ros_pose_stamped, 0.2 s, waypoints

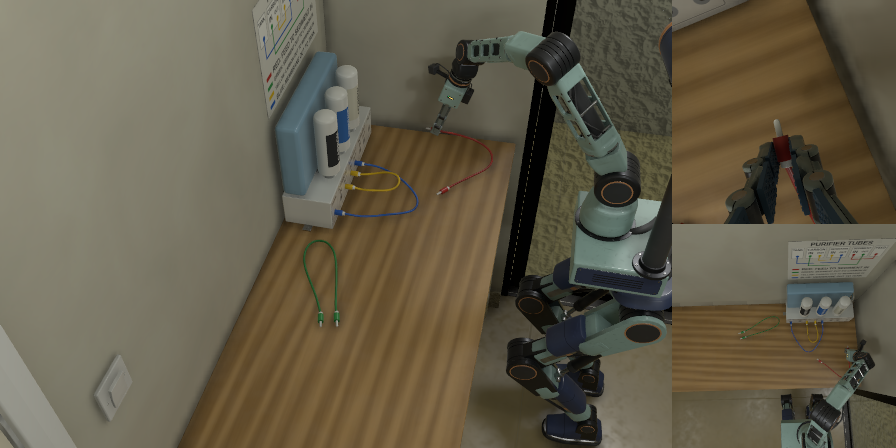R 512 -274 105, 29 -4 -96, -12 -99 1, 13. Base. Camera 264 1468 1472, 23 -67 -71, -96 -26 -6
pose: {position: {x: 0.5120, y: -0.2739, z: 0.1047}, orientation: {x: 0.987, y: -0.061, z: 0.148, w: 0.013}}
gripper: {position: 0.0135}
base: {forward: 0.0000, left: 0.0000, turn_left: 0.000}

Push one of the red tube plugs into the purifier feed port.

pose: {position: {x: 0.5123, y: -0.2737, z: 0.1049}, orientation: {x: 0.987, y: -0.061, z: 0.148, w: 0.013}}
gripper: {position: 0.0000}
base: {forward: 0.0017, left: -0.0207, turn_left: 0.000}
